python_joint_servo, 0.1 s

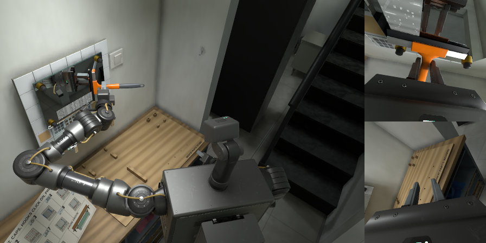R joints 15 26 -67 134 67 -58 -151, 476 -134 135, 88 24 -42, -8 -79 -61, 30. L joints 111 69 -94 127 -28 -51 -156, 622 357 528, 100 -5 1, -1 -1 100, 24. Torso joints 768. Base. Camera -393 324 1315, 67 -24 -70, -23 -97 12
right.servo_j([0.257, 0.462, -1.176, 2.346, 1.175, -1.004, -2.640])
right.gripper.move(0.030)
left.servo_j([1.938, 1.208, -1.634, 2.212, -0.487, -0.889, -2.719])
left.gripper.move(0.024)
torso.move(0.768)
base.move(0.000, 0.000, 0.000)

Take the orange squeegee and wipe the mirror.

right.servo_j([0.256, 0.458, -1.174, 2.347, 1.178, -1.005, -2.648])
left.servo_j([1.929, 1.151, -1.632, 2.178, -0.498, -0.903, -2.699])
left.gripper.move(0.012)
